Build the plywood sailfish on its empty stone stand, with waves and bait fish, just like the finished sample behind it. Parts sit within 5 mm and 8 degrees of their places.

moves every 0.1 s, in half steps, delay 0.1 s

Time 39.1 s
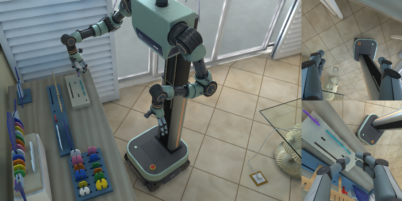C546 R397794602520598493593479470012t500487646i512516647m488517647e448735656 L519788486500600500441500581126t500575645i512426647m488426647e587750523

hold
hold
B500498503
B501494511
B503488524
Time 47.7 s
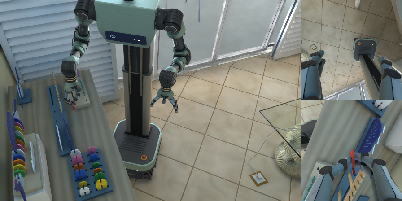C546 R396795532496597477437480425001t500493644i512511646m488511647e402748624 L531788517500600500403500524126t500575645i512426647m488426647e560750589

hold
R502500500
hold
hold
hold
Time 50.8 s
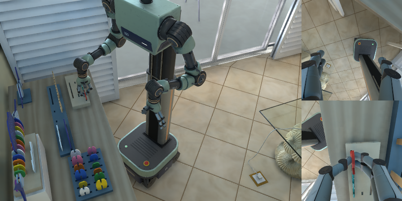C546 R404821576498600493407495464001t500493644i512511646m488511647e457753640 L514788495500600500427500569126t500575645i512426647m488426647e575750543

hold
R500498500
hold
R498498500
hold
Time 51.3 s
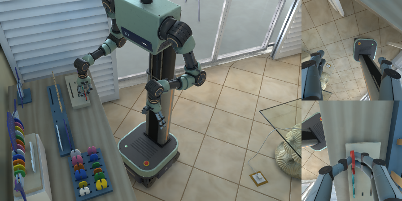C546 R404821576497600493407495464001t500493644i512511646m488511647e457753640 L515788495500600500427500569126t500575645i512426647m488426647e575750543

R500498502
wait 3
R502500502
R502502502
R502506502500502500500
R502508502
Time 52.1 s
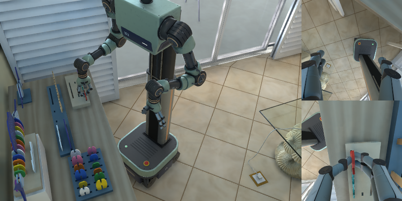C546 R404821576497600493407495464001t500493644i512511646m488511647e457753640 L515788495500600500427500569126t500575645i512426647m488426647e575750543

R500506504
R500506506
R500506506502500500500
R502506502504500502500
R502508500506500502500
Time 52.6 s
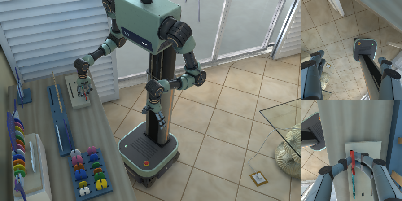C546 R403822577496600494407494465001t500493644i512511646m488511646e457753640 L515788495500600500427500569126t500575645i512426647m488426647e575750543

R504508500508500502500
R504508498510500502500
R502504494510500502500
R504504494510500502500
R504508496508500504500
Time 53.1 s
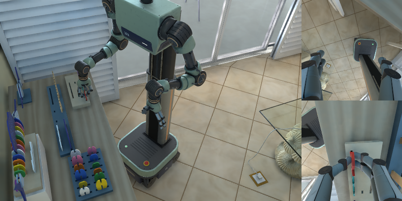C546 R404823576494600501407495464001t500492645i512511646m488510646e460755633 L515788495500600500427500569126t500575645i512426647m488426647e575750543

R502522498506500502500
R500530500
R500522500i500507503m500503501
Ri500511505m500506502
Ri500515506m500506502
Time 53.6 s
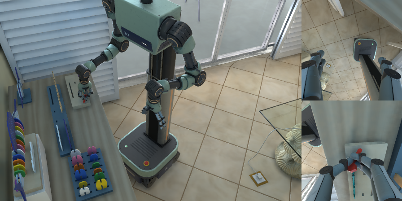C546 R404828575493600504407495464000t500498642i512508645m488514647e461755630 L515788495500600500427500569126t500575645i512426647m488426647e575750543

Ri500516505
Ri500514504m500496499
Ri500508502m500490497
hold
R502500502
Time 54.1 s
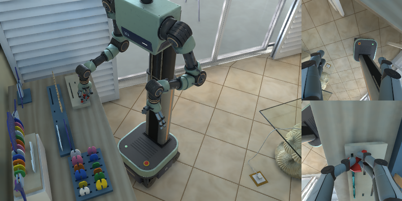C546 R404828575493600504407495464000t500501641i512519649m488517649e461755630 L515788495500600500427500569126t500575645i512426647m488426647e575750543

hold
hold
hold
Rt500484506i500498497m500499497
Rt500476507i500500497m500501497
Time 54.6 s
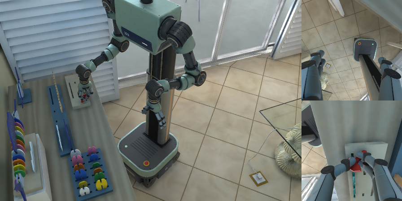C546 R404828575493600504407495464002t500498642i512518649m488516648e462755630 L515788495500600500427500569126t500575645i512426647m488426647e575750543

Rt500475507i500502497m500503497
Rt500480503i500500497m500502498
Rt500502499i500499498
Rt500512497i500498500m500499501
Ri500499502m500498502
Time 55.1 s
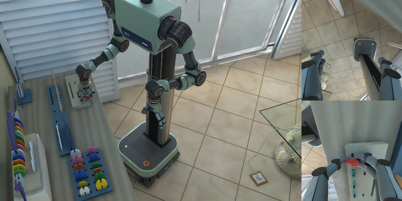C546 R404828575493600504407495464021t500480647i512517645m488518645e462755630 L515788495500600500427500569126t500575645i512426647m488426647e575750543

Rt500508499
Rt500505499
Rt500506499m500497501
Rt500506498m500496501
Rt500504499i500500501m500495501
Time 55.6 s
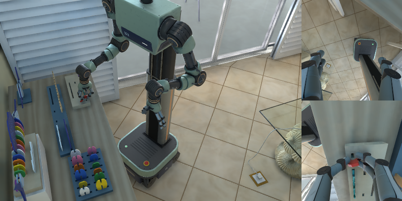C546 R404828575493600504407495464009t500490645i512516646m488517648e462755630 L515788495500600500427500569126t500575645i512426647m488426647e575750543

R500500502498500502500t500501499m500495499
R502498502492502502500t500498499m500496497
R502498504484504504500t500495500i500501501m500498497
R502498504480506506500t500494500i500503500m500502497
R500498506478506506500t500494502
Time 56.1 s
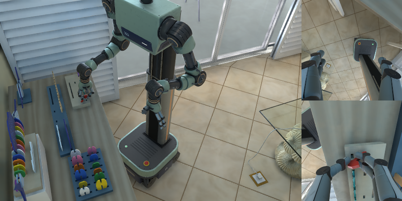C546 R404828575491599495406490467012t500486645i512516647m488514645e463754636 L515788495500600500427500569126t500575645i512426647m488426647e575750543

R500496504478506506500
R500496504480506506500t500503500i500499499m500502503
R502498502480506506500i500498499m500498503
R502498504480506506500m500496502
R502498504486504504500t500502500i500499500m500498501
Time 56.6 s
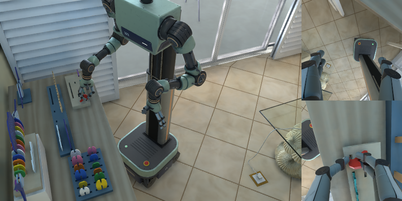C546 R404827576485596478405480475012t500487645i512516646m488516648e464750647 L515788495500600500427500569126t500575645i512426647m488426647e575750543

R500498502i500500501m500499500
Ri500501501m500500498
Ri500501501m500501497
Ri500511501m500510499
Ri500512500m500514501
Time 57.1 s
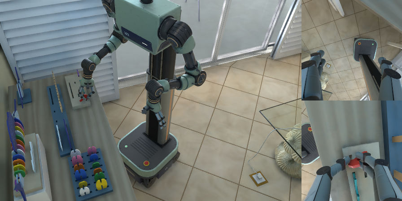C546 R404827576484596476405478476013t500488646i512518647m488518646e463750648 L515788495500600500427500569126t500575645i512426647m488426647e575750543

Ri500510498m500517502
Ri500512499m500515501
Ri500506500m500505500
Rm500499500
Rm500497499
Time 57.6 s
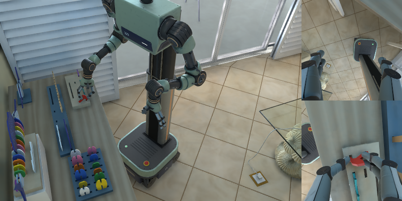C546 R404827576484596476405478476028t500488646i512532647m488533647e463750648 L515788495500600500427500569126t500575645i512426647m488426647e575750543

Ri500499500m500497499
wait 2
R500498498496514498500
R498496494494530496500
R498496492492536496500
R498496492492536496500
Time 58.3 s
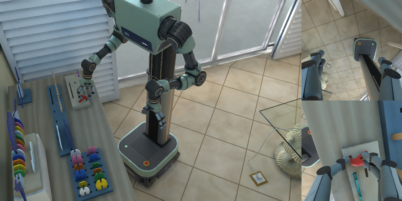C546 R404827575483595475403480489027t500488646i512531647m488531646e464750647 L515788495500600500427500569126t500575645i512426647m488426647e575750543

R498496494490536498500
R498496494490536498500
R498496494490538498500
R498496494488538498500
R498496496488536500500
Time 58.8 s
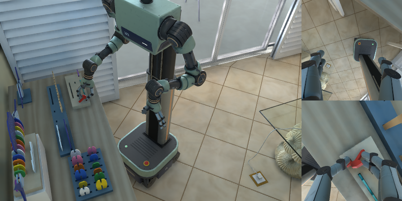C546 R403826573477594474404483523027t500488646i512531647m488531646e468750646 L515788495500600500427500569126t500575645i512426647m488426647e575750543

R498498498488534500500
R498498496486534500500
R500498498484532500500
R500498500482532502500
R500498502482532502500
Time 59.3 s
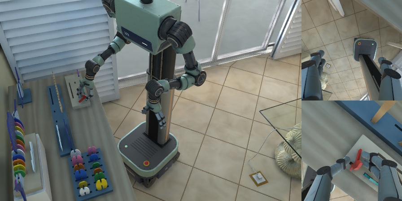C546 R402825572469590470416488552027t500488646i512531647m488531646e472749646 L515788495500600500427500569126t500575645i512426647m488426647e575750543

R500498502478530502500
R500500504476528502500
R500502508474526502500
R500502510472522502500
R500502512472516502500
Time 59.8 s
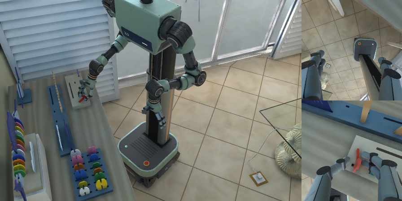C546 R402826573459583462432500573027t500488646i512531647m488531646e475746651 L515788495500600500427500569126t500575645i512426647m488426647e575750543

R500502514474510500500
R500504512478506500500
R500504512480502500500
R502502510482500500500
R502500508486500498500
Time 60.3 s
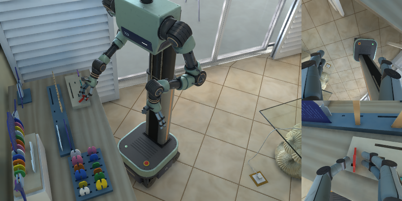C546 R402826576456574448437516576027t500488646i512531647m488531646e473743657 L515788495500600500427500569126t500575645i512426647m488426647e575750543

R502502506490500498500
R500502506494498500500
R500500504496498500500
hold
hold
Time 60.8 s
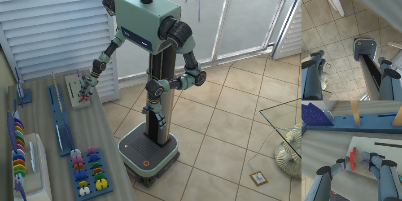C546 R402827577457570443437522574027t500488646i512531647m488531646e471742660 L515788495500600500427500569126t500575645i512426647m488426647e575750543

hold
Rt500502500i500488501m500489502
Ri500485499m500485499
Rt500501500i500484498m500484498
Ri500483496m500483496
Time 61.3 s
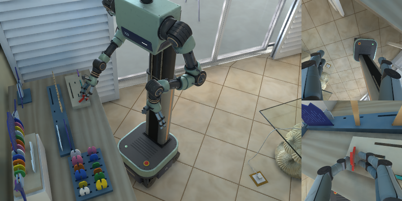C546 R402827577457570443437522574012t500489646i512518646m488518646e471742660 L515788495500600500427500569126t500575645i512426647m488426647e575750543

Ri500485496m500484496
Ri500487497m500487497
Ri500487496m500488496
Rt500504498i500485494m500484493
Rt500508497i500484493m500483491
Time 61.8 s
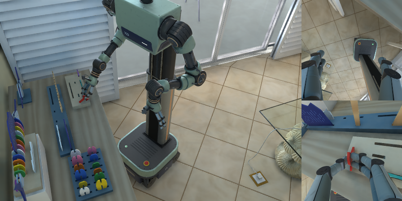C546 R402827577457570443437522574001t500484647i512502643m488502643e471742659 L515788495500600500427500569126t500575645i512426647m488426647e575750543

Rt500513495i500484492m500483490
Rt500519492i500486492m500486490
Rt500526489i500490493m500489492
R500496500
R500480500
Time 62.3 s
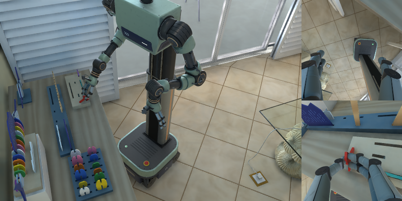C546 R402826577457570443437522574000t500483648i512499641m488499641e471742660 L515788495500600500427500569126t500575645i512426647m488426647e575750543

R500466500502498500500
R498466500508488496500
R498476500516478494500
R496486498520472492500
R496490496522468490500
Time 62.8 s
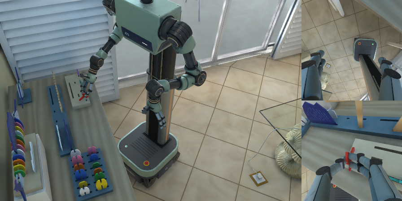C546 R402820577467577445428518567000t500484647i512500641m488500641e465740664 L515788495500600500427500569126t500575645i512426647m488426647e575750543

R496492496522468490500
R498490496522468490500
R498492498522468492500
R498492498524468492500
R498492498524468490500
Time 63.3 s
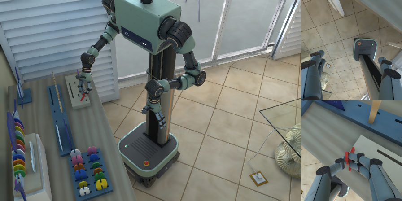C546 R401819576488589455413512548000t500484647i512500641m488500641e454741662 L515788495500600500427500569126t500575645i512426647m488426647e575750543

R498490496522468490500
R496492496522468490500
R498494496522470490500
R498496496524470490500
R500498496524468492500
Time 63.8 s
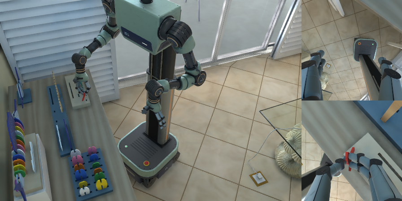C546 R401818576506596473404513524000t500484647i512500641m488500641e446747652 L515788495500600500427500569126t500575645i512426647m488426647e575750543

R500498496522468492500
R500498496522468490500
R498498498524468490500
R498500496524468490500
R498500496522470492500
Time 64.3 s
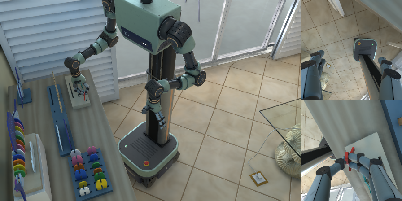C546 R401818575518598497402518499000t500484647i512500641m488500641e443753636 L515788495500600500427500569126t500575645i512426647m488426647e575750543

R500500496522470492500
R500500496524468492500
R500498496522468492500
R500498496520472492500
R500500498516478494500
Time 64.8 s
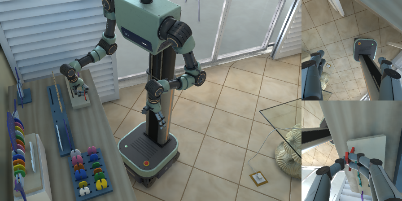C546 R401818575523595521407527477000t500484647i512500641m488500641e442755619 L515788495500600500427500569126t500575645i512426647m488426647e575750543

R502500500510486496500
R502498502
hold
hold
R502508502500500504500
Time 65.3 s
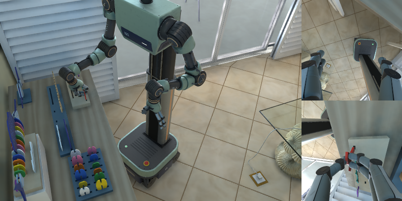C546 R401818575523594527409530473000t500484647i512500641m488500641e442755616 L515788495500600500427500569126t500575645i512426647m488426647e575750543

R504514502
R506512502500500504500
R504502502
hold
hold
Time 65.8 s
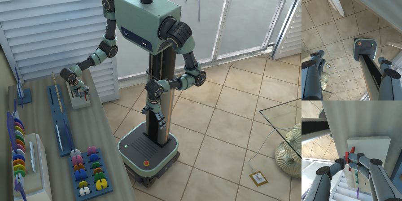C546 R401820575521594527408528473000t500484647i512500641m488500641e444756616 L515788495500600500427500569126t500575645i512426647m488426647e575750543

R500500502498498500500
R500502502
R500504500
R502506502
R500506504
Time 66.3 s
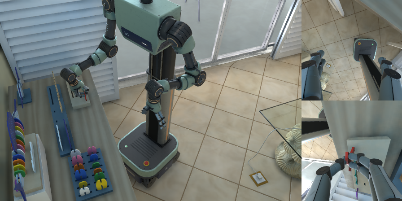C546 R401821575520594526408528472000t500484647i512500641m488500641e444756616 L515788495500600500427500569126t500575645i512426647m488426647e575750543

R500504508
R500502506502500500500
R502504502504500500500
R502504498506500502500
R504506498508500502500t500508497i500502501m500501501
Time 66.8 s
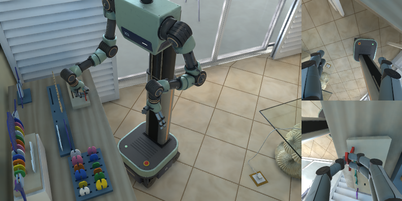C546 R401821575520594528408528472000t500484648i512500641m488500641e444756615 L515788495500600500427500569126t500575645i512426647m488426647e575750543

R504506498508500504500t500513495i500503502m500503503
R504508496508500504500t500517492i500503502m500503503
R502504494510500504500t500521490
R504502494510500504500t500521489i500494498m500494498
Rt500519490i500486494m500488494
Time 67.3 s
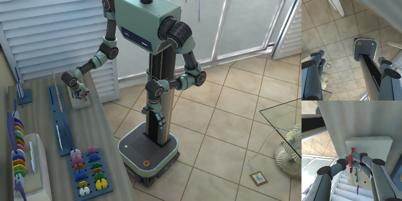C546 R401823574517592536407528475000t500493643i512509646m488508646e446756609 L515788495500600500427500569126t500575645i512426647m488426647e575750543

hold
Rt500492504i500491496m500487493
Rt500488506
Rt500486506
Ri500495498m500493496
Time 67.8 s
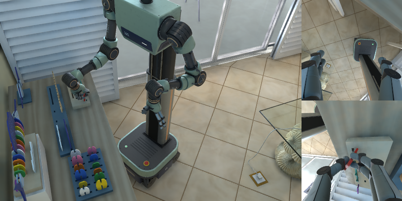C546 R401823574517592536407527475001t500482649i512502642m488499641e446756609 L515788495500600500427500569126t500575645i512426647m488426647e575750543

Rt500502499i500498499m500496497
Rt500508497
Rt500511496
Rt500516492
Rt500520490
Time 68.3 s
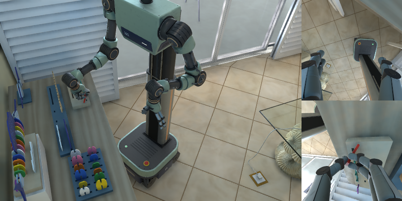C546 R401823573517592536407527475000t500484647i512500641m488499640e446756609 L515788495500600500427500569126t500575645i512426647m488426647e575750543

R500500504496500500500t500522488
R500502508488500500500t500522487i501500500m499492496
R500502512480500498500t500520489i501500500m499489494
R502502514476502498500t500516492i500499499m500489495
R502502514478502500500
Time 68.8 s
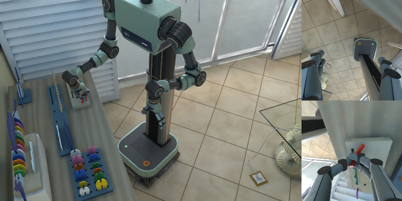C546 R401824575518595525407525472000t500493643i512501642m488506643e446756616 L515788495500600500427500569126t500575645i512426647m488426647e575750543

R502502514478502500500
R500500510482500498500
hold
hold
hold
